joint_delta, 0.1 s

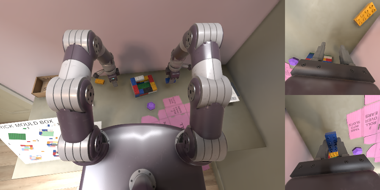R joints 0 51 9 92 0 28 -96, 493 -186 110, -1 0 -100, -99 -12 1, 30. L joints 0 42 30 81 1 26 -73, 486 185 96, 1 -1 -100, 95 31 0, 46. Torso joints 789. Base. Head 0 63. Camera 7 -1 844, 45 0 -89, 0 -100 0

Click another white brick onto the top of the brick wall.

R440534483444500535530470 L573479516528491477439500 B500500500
